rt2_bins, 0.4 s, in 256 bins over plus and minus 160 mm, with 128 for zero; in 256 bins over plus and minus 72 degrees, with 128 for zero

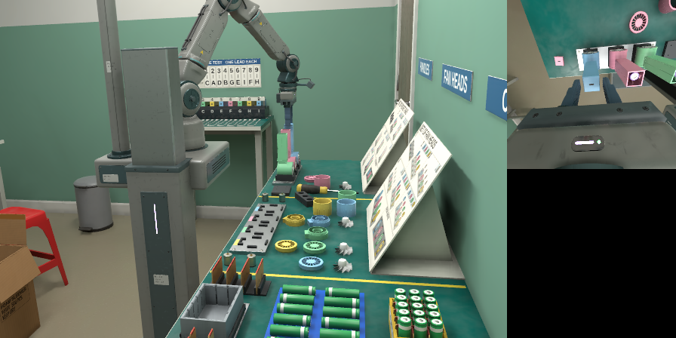R 434 -302 993, 0 1 -100, -100 1 0, 42. Base. Camera -1434 -548 1285, 95 20 -24, 20 -98 -4

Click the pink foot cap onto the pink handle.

0 169 124 138 128 128 125 149 128 128 128
